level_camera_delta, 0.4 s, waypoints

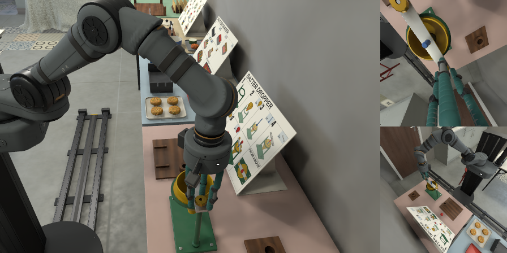R 55 577 467, -1 100 0, 93 1 37, 38. Base. Camera 1541, 3 60 80, 100 -5 0

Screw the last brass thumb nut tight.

R500500500500508500483 B500500500
